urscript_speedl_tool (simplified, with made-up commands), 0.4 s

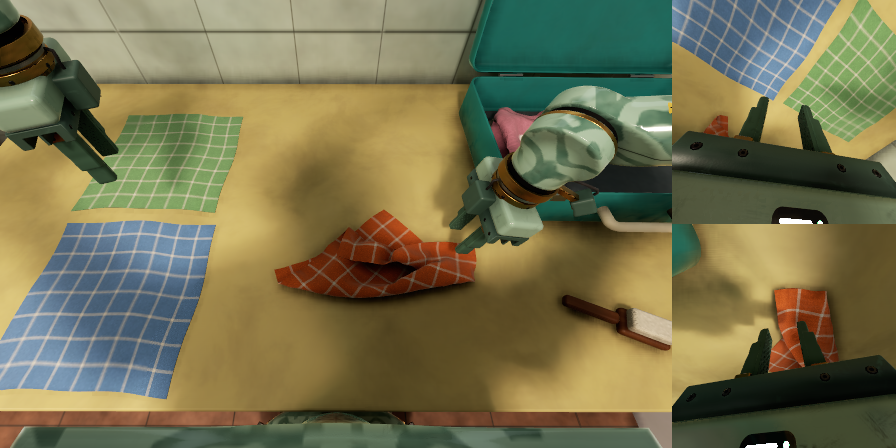R 201 413 237, -20 98 0, 1 1 -100, 34. L -296 278 271, 0 100 1, -33 -1 94, 40. Base. Head 0 58. Camera 1241, 0 85 53, 100 0 0

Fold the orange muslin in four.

right: speedl(in_tool([-0.015, -0.003, -0.062, -0.01, 0.07, -0.07]), a=5)
right: rq_move(176)
left: speedl(in_tool([-0.073, -0.065, 0.035, 0.00, 0.00, 0.00]), a=5)
left: rq_move(170)
set_base([0.000, 0.000, 0.000])
set_head([0.00, 0.00])
